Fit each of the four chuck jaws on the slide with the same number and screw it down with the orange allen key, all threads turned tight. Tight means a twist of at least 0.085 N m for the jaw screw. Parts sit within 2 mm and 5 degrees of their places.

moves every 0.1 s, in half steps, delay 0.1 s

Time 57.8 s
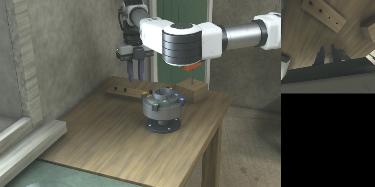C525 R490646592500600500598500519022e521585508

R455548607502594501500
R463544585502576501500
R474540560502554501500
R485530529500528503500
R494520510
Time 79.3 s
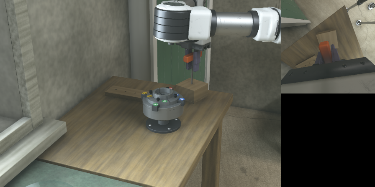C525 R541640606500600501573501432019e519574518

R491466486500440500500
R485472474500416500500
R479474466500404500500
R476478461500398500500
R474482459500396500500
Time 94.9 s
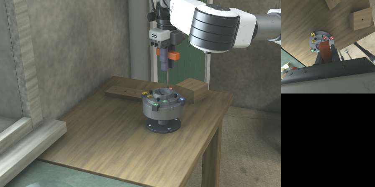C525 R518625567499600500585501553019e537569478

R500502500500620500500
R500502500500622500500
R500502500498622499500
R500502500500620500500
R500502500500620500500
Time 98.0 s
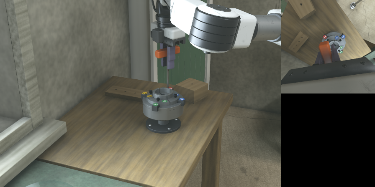C525 R518624567499600501572501430019e538566478

R500500500500386500500
R500500500500386500500
R500500500500386500500
R500500500500388500500
R500498500500386500500
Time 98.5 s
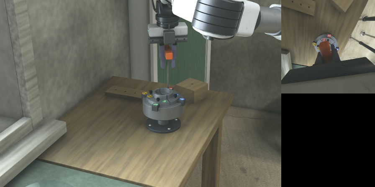C525 R518624567499600500596501528019e540558479

R500498500500386500500e507476504
R498500499500386500500e500504497
R500500500500386500500
R500500500500386500500e500504497
R500500500500386500500e498510499
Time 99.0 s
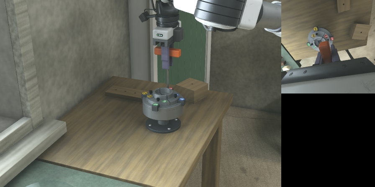C525 R518624567499600500523500597019e541555480

R500500500500386500500
R498500499499386502500e500498500
R501500498499386502500e498506499
R500502500500386500500
R500504500500396500500
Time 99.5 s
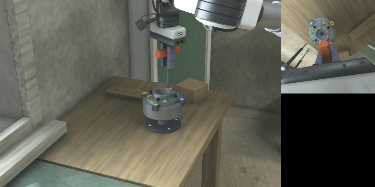C525 R518624567499600500426499567019e541554480

R500506500500450500500
R502508501500512500500
R500506500501566498500
R500502500500600500500
R500500500500616500500e488540495
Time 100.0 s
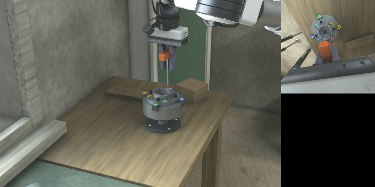C525 R518625567499600501425499566019e540556480

R500500500500620500500
R500502500500620500500
R500502500500618500500
R500502500500618500500e496518499
R500502500500620500500
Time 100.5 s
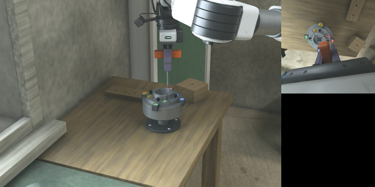C525 R518625567499600500525500597019e538564478

R500502500500620500500
R500504500500620500500
R500502500498620499500
R500502500498620499500
R500502500500618500500
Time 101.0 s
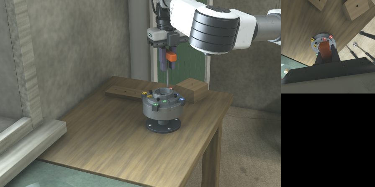C525 R518626567499600500598501521019e537570478

R501502498500618500500
R501502498500620500500
R500502500500620500500
R500502500498620499500
R500502500498620499500
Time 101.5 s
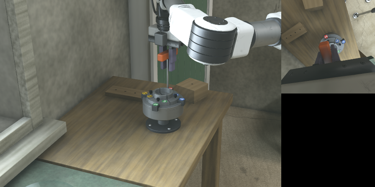C525 R518626567499600501562501422019e536576478

R500502500500618500500
R501502498500618500500e498524499
R500502500500620500500
R500502500500620500500
R500502500500620500500
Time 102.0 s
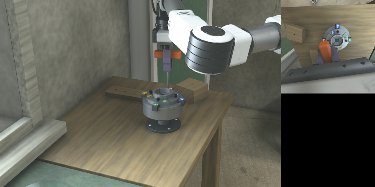C525 R518626567499600500458500409019e535581479

R500500500500610500500
R500494500500556500500
R500488500500494500500
R500488500500436500500
R500494500500398500500
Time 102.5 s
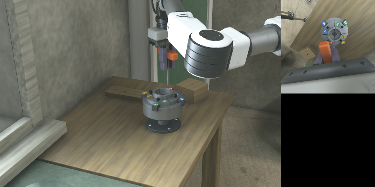C525 R518624567499600500421500438019e535581479

R500498500500382500500e503484497
R500500500500380500500
R500500500500380500500
R500500500500380500500
R500500500500380500500e503482500
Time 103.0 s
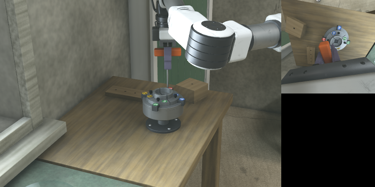C525 R518624567499600500518500402019e536575479

R500500500500380500500
R500500500502380501500
R500500500502378501500
R500500500500378500500
R500500500500380500500
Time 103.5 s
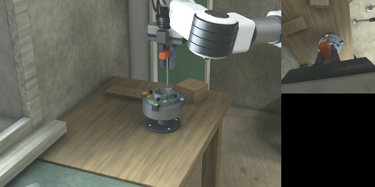C525 R518624567499600501596501473019e537569478

R499498502500380500500e504476501
R500498500500380500500
R500500500500380500500e503488500
R500500500500378500500
R500500500500378500500e504482501
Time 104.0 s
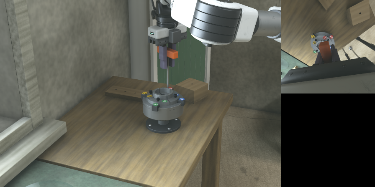C525 R518624567499600500566500575019e539563479

R500500500500380500500
R500500500500380500500
R500500500500380500500
R501498498500380500500e510470504
R500500497500378500500e501500498
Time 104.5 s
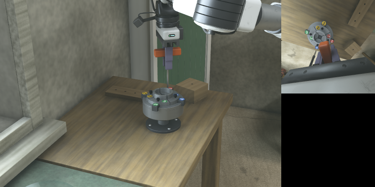C525 R518624567499600500462499592019e541555480

R500502500500378500500e499502502
R500504500500388500500
R500502500500430500500
R500500500500474500500
R500500500
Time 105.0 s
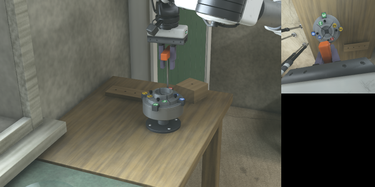C525 R518624567499600501405499530019e541553480

hold
R500500500500502500500
R500504500500516500500
R500506500500534500500
R502506501500566500500
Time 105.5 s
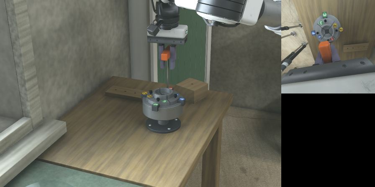C525 R518625567499600501407499537019e541554480

R502502501500596500500
R500500500500608500500
R500502500500610500500e491538495
R500502500500610500500
R500502500500612500500
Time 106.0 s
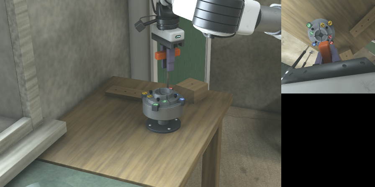C525 R518626567499600500471499596019e539562479

R499502502500612500500
R502502501500610500500
R502502501500610500500
R500502500500612500500
R500502500500612497500e494530498
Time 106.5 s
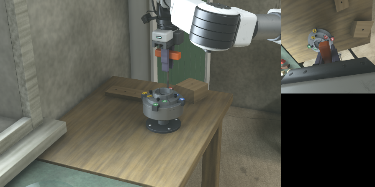C525 R518626567498600500567501574019e537569478

R500502500500610497500
R502502501500610500500
R502502501500610500500
R500502500500612500500
R500502500500612497500
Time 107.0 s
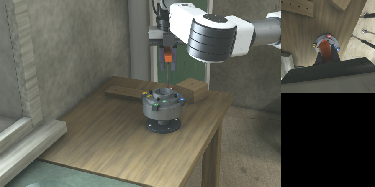C525 R518626567499600500598501481019e536575478

R500502500500610500500e497526500
R500502500500610500500
R500500500500610500500
R500500500500610500500
R500500500500612500500
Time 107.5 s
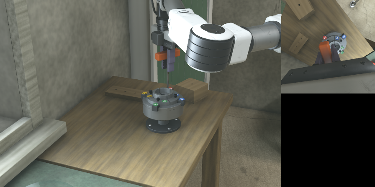C525 R518626567499600500534501406019e536580479

R500500500500610500500
R500500500500604500500e500502500
R500500500500594500500e502480501
R500500500500570500500
R500500500500546500500
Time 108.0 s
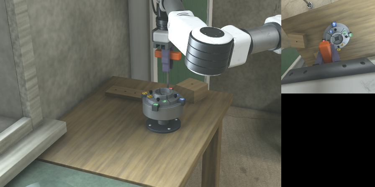C525 R518626567499600500445500416019e536579479

R500500500500526500500
hold
hold
R500494500500496500500
R500488500500482500500
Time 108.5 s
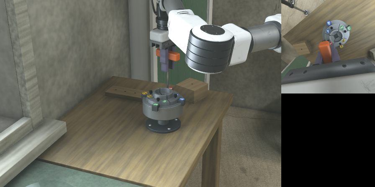C525 R518626567499600500433500426019e536579479

R500476500500442500500
R500474500500402500500
R498484499500384500500
R494496498500380500500
R490500496500380500500
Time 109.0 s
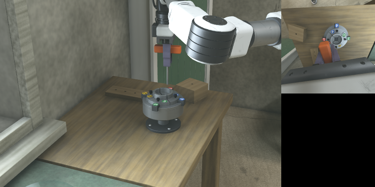C525 R518621567499600500500500400019e537572479

R485500495500380500500
R484500494502380501500
R482500493502380501500
R480500493500380500500
R477500493500380500500
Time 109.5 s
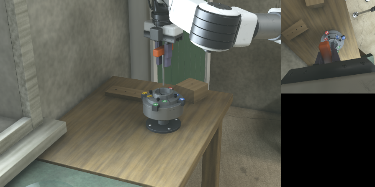C525 R513622565499600500590501456019e539564478

R478500492500380500500
R478500492502380501500
R478498492502380501500
R480500493500380500500
R482500493500380500500
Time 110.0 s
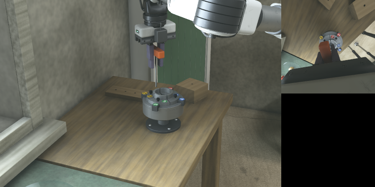C525 R507621563499600501579500561019e541556479

R484500494500382500500e502498501
R488498495500380500500e500504500
R494500498500380500500e502496501
R498506499500380500500e498504499
R501512498500380500500
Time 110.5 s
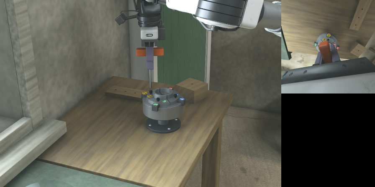C525 R504622562499600501480499598019e541556479

R500512500500380500500e499500502
R500506500500392500500e496514499
R500506500500446500500
R500508500500508500500
R500506500500562500500
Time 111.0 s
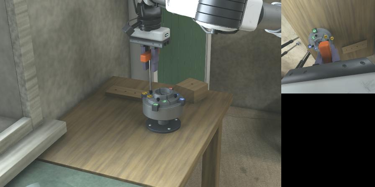C525 R504624562499600501417499555019e540558479

R500504500500596500500
R500504500500610500500
R500504500500614500500
R500500500500614500500
R500502500500612500500
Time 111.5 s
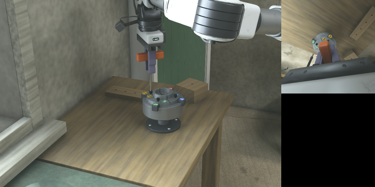C525 R504625562499600500492500600019e539564478

R500502500501612498500
R500502500500612500500
R500502500500612500500
R500502500498612499500
R500502500498612499500
